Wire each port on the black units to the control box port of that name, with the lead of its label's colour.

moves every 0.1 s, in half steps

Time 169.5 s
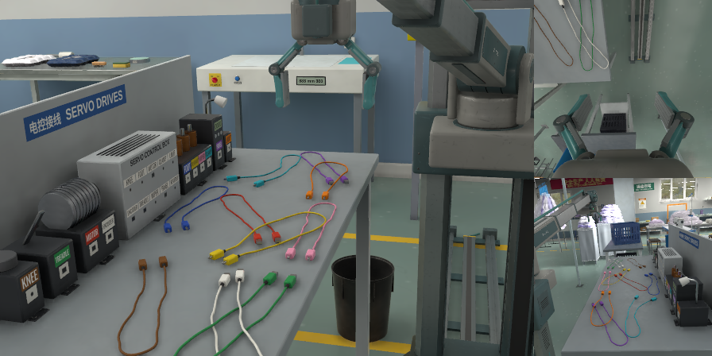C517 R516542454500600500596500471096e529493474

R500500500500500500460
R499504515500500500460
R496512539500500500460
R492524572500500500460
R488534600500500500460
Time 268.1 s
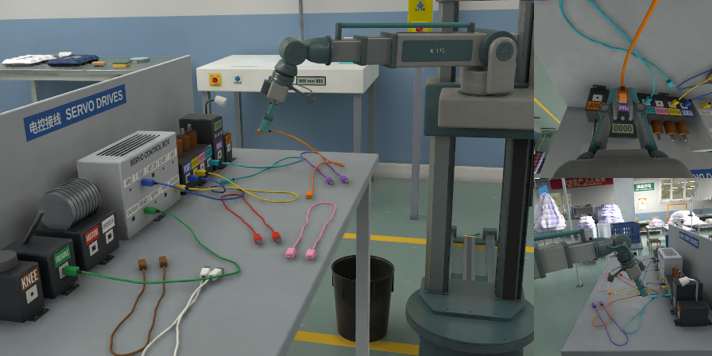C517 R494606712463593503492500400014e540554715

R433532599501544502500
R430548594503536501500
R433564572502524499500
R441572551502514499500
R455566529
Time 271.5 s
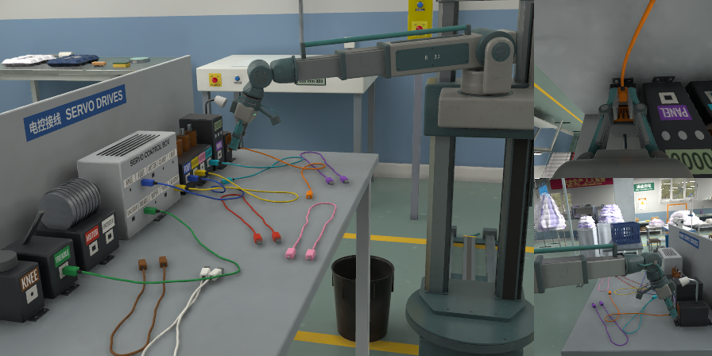C517 R472623731464593511471500404014e517568727

hold
hold
hold
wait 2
R515478493
R530456482
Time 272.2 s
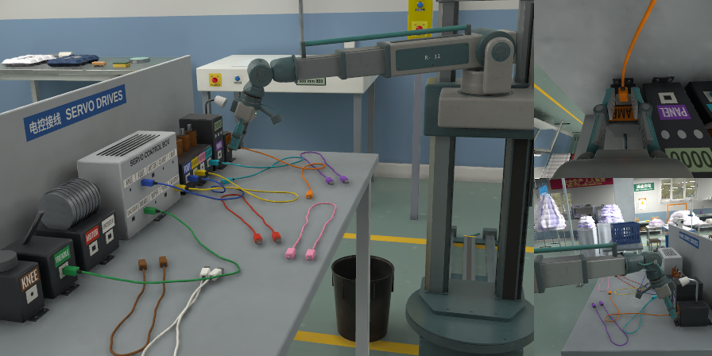C517 R473622731465593511471500404026e518568727

R550444454501492502500
R565446427500482500500
R565464410500470500500
R560480405500460500500
R553494411500452500500
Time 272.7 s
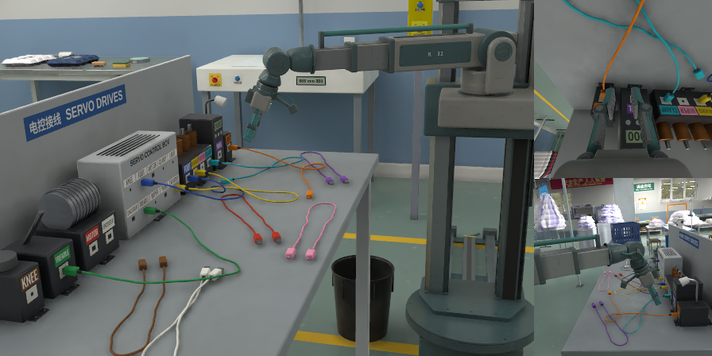C517 R484613718463593506484500401026e529560718

R547502418500450500500
R542504421498448501500
R540504422498448501500
R538504423498448501500
R539504424500448500500
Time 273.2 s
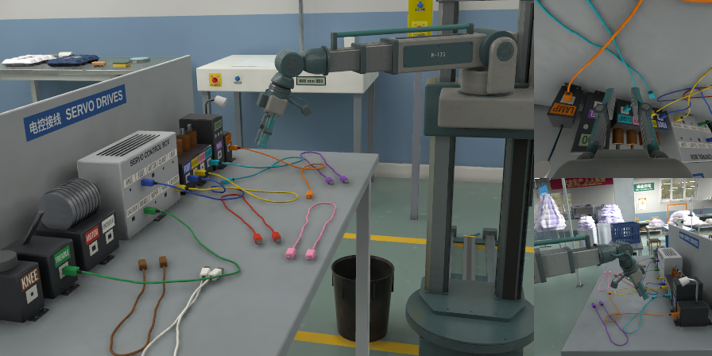C517 R493614700463593492523500403026e538561711

R539504424500450500500
R541504424499450498500
R541504424499450498500
R538504423500448500500
R538504423498448501500
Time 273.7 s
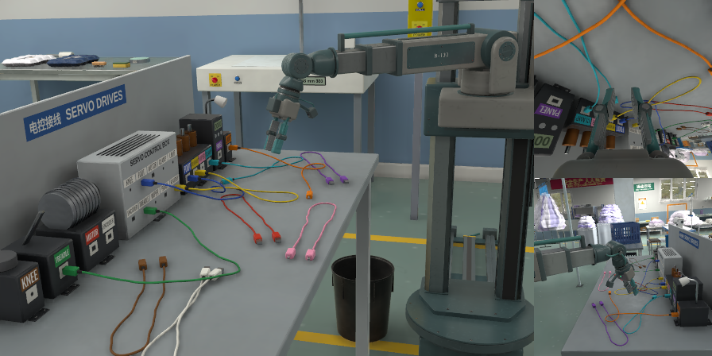C517 R500614686468593481552500415026e542561704

R538504423498448501500
R538504423498448501500
R539504424500448500500
R538504423499448498500
R538504423499450498500
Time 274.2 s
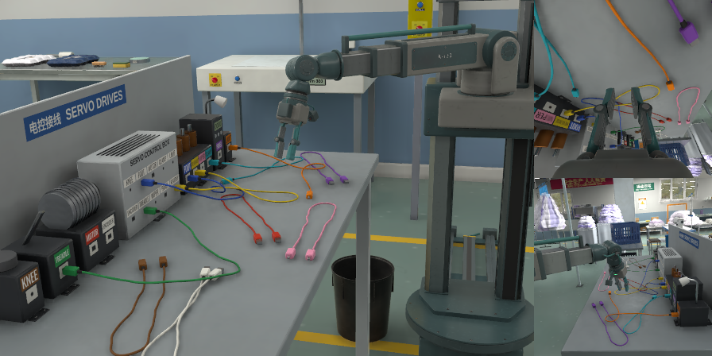C517 R508615669478593470581500442026e544562696

R538502423500450500500
R538504423500450500500
R541504418500448500500
R541508413497450499500
R544514410497456499500
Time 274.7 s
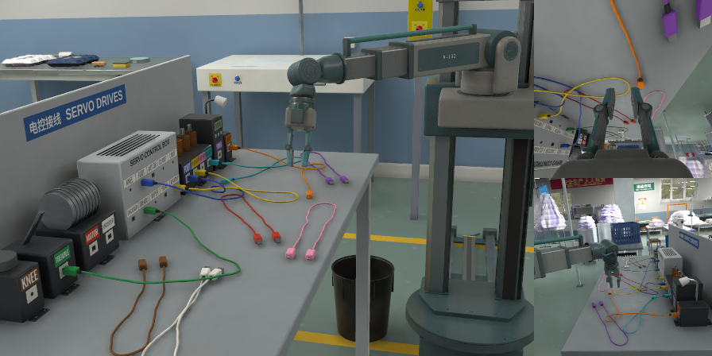C517 R516616652490593464596500473026e544563685

R543520412497466499500
R536532429500478500500
R523540455500488500500
R513532477500494500500
R505518490
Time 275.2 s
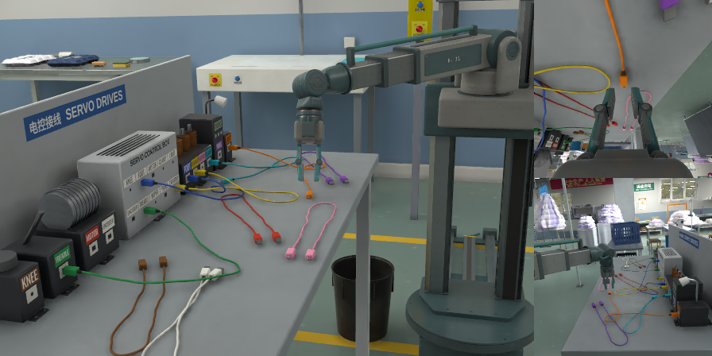C517 R522622641495593463599500486026e546568675

hold
hold
hold
R500520500
R500540500
R500548500500502500500
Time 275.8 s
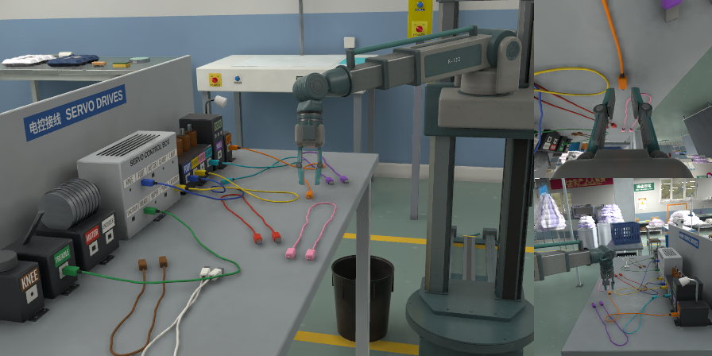C517 R522624641495593463599500486026e546570674

R500542500
R500528500
hold
hold
R500502500500500500474
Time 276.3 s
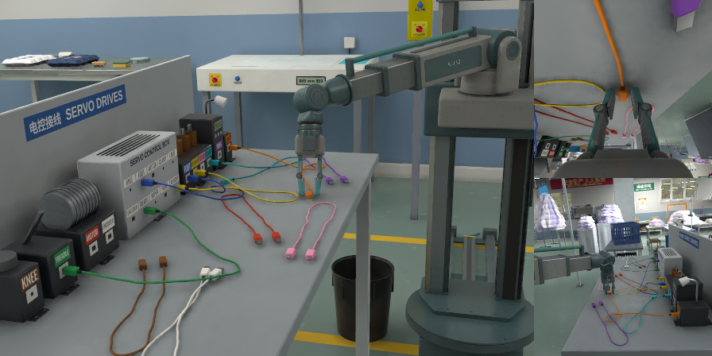C517 R522631641495593463599500486026e546575674

hold
hold
hold
hold
hold
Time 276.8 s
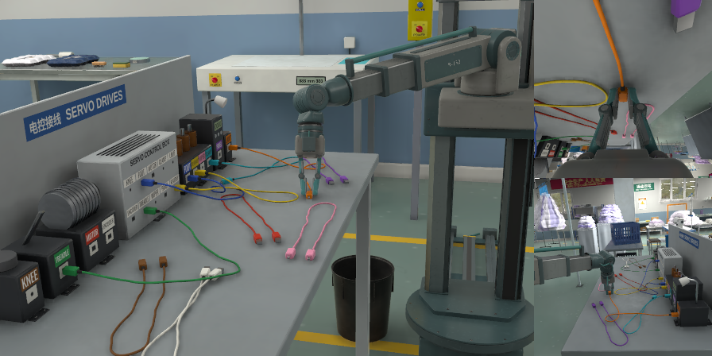C517 R522631641495593463599500486014e546575674

hold
hold
R500476500
R496454499500502500500
R480430498500512500500
R461422496500524500500
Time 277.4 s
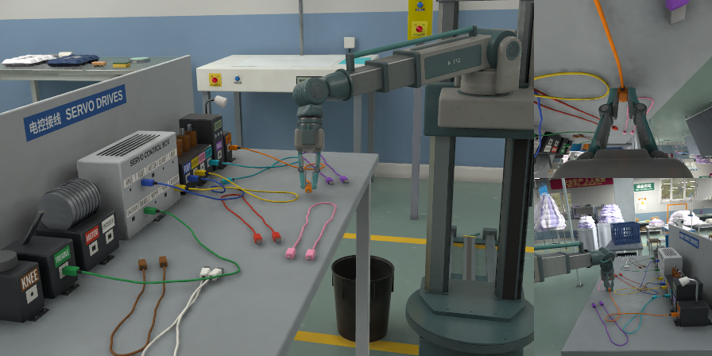C517 R521625641494593463599500484014e546571674

R448432494500538500500
R441448492500546500500
R441466492500550500500
R441476492500550500500
R441482492500550500500
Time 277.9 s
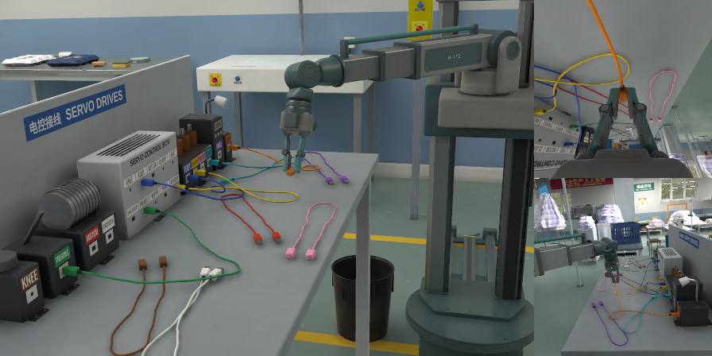C517 R511615640485593466591500459014e541562671

R441484492500550500500
R439486492501552502500
R438488491501552502500
R440488490500552500500
R440488490500552500500
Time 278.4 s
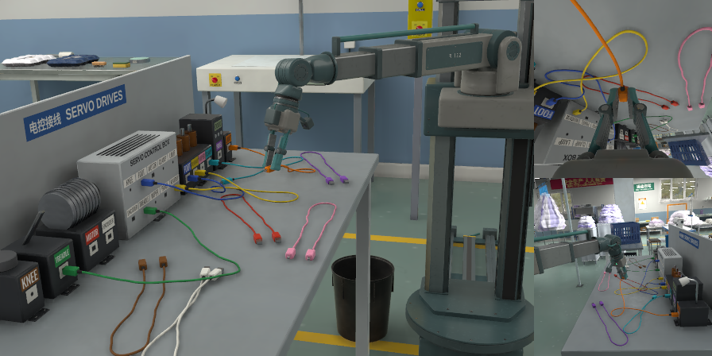C517 R498612638473593474569500427014e535559665

R441486492500550500500
R439486492501550502500
R439486492501550502500
R438488491500552500500
R440488490500552500500
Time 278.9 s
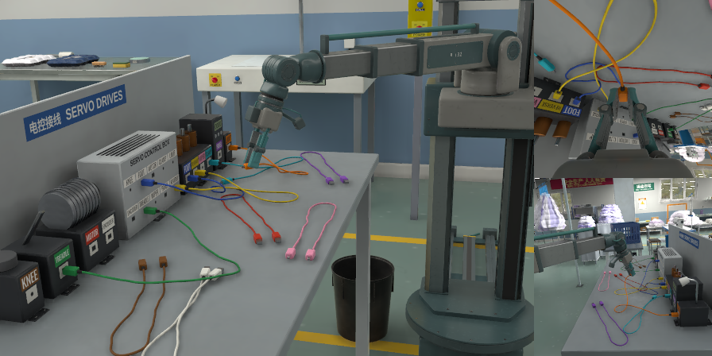C517 R486610636466593485539500408014e527557658

R440488490500552500500
R440486490501552502500
R438486491501550502500
R438488491500550500500
R436488491500550500500
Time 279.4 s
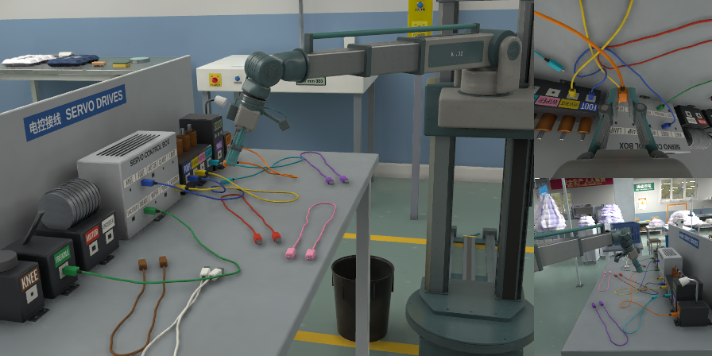C517 R474607634463593498505500400014e516555649

R429490494500550500500
R420490494500548500500
R411492499500540500500
R406496501500530500500
R416502506
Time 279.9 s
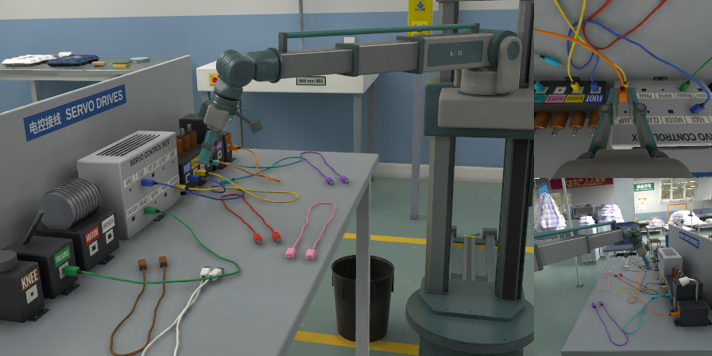C517 R458605634464593510474500403014e499553641

R432508510
R457508510
hold
hold
hold
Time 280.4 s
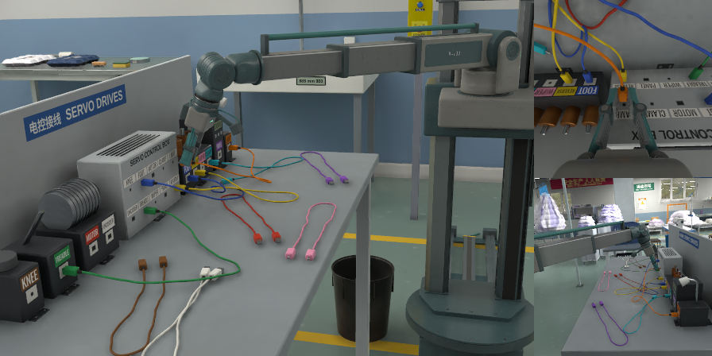C517 R448606635464593511471500404014e490554642

hold
R498500501
R492500501
R488500502
R486500502
R486500502
R484500503
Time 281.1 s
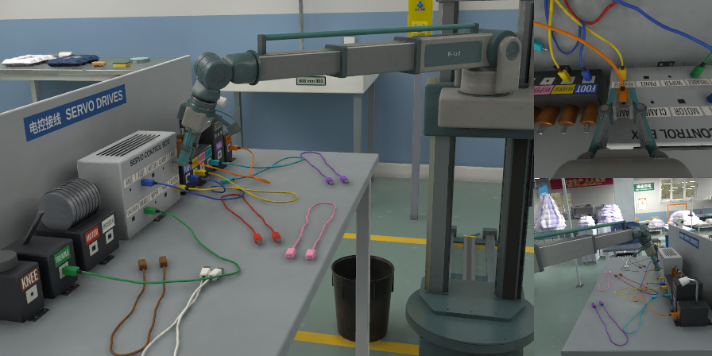C517 R447606635464593511471500404014e489554642

R484500503
R485500505
R485500505
R483500506501500502500
R478500505
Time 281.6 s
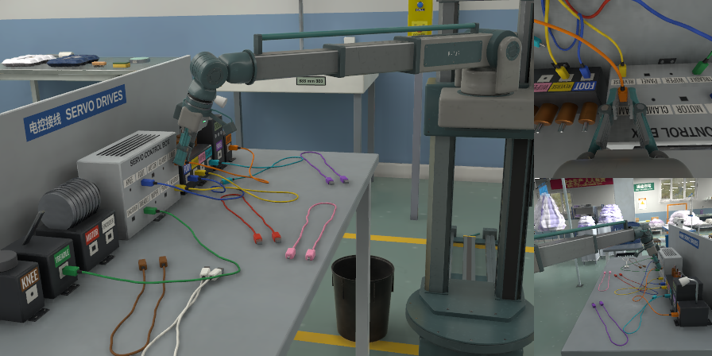C517 R445606636465593511471500404014e486554642

R478502505501500504500
hold
hold
hold
R494500500499500503500
R502500499
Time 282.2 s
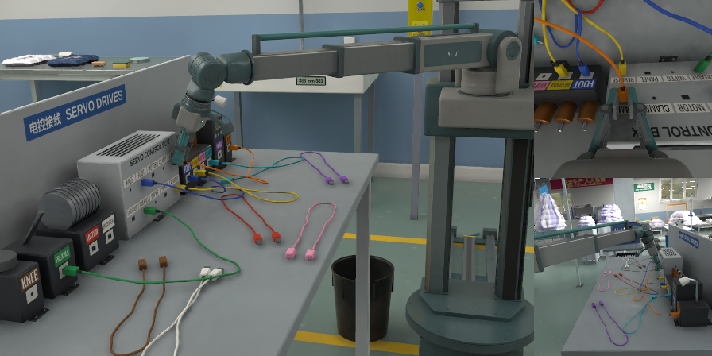C517 R443606636465593511471501404014e485554642

hold
R502500499500500500500
hold
hold
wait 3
R502500499500500500512
